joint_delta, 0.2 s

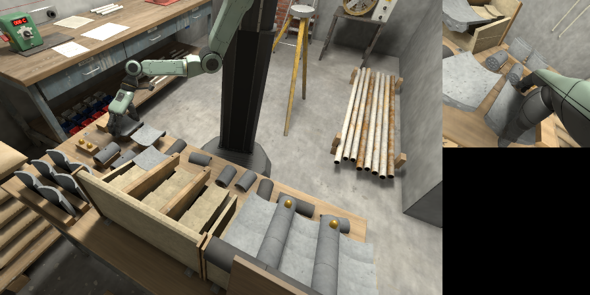R joints 65 17 77 34 -67 -56, 436 -467 57, 8 -2 -100, 96 -26 9, 115, tips 19 -14 147, 31 125 149, 8 126 150, -13 49 79. Torso joints 715. Base. Camera 1148 126 788, -68 -13 -72, -22 97 3

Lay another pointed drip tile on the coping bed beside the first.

R500500490502509493500t500500501i500500500m500500500r500500499
